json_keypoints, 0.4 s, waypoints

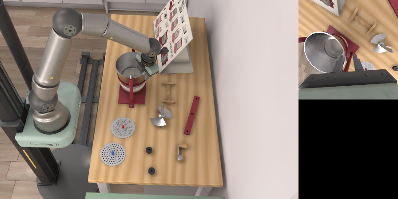R 453 206 195, -12 15 -98, 62 -76 -19, 30. Base. Camera 464 -736 1350, 1 57 -82, 100 2 3
{"arm": {"points": [467.7, 187.7, 313.1, 437.9, 224.7, 200.1, 468.6, 187.0, 190.5]}, "base": [0.0, 0.0, 0.000]}

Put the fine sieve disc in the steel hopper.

{"arm": {"points": [459.3, 124.7, 287.6, 432.9, 163.1, 172.4, 467.1, 109.4, 164.6]}, "base": [0.0, 0.6, 0.000]}
